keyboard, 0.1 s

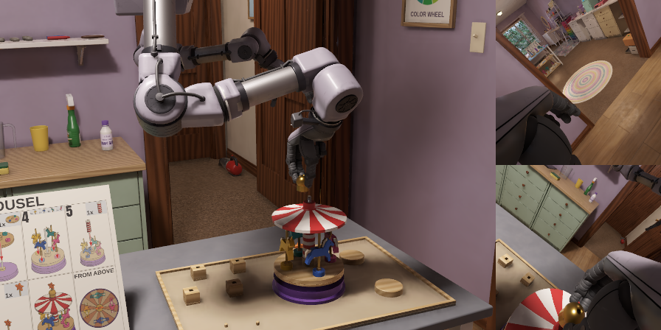R 106 354 1120, 0 100 0, -40 0 92, 21, tips 14 27 124, 22 64 125, 5 62 125, -12 43 56, -28 40 51. L 131 301 1763, 7 100 0, -99 7 -7, 96, tips 15 12 123, 26 -105 124, 5 -106 125, -16 -106 122, -40 -102 103. Base. Camera 612, -1 28 96, 100 2 0

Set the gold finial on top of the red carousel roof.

R> d4 f2 w2 x15
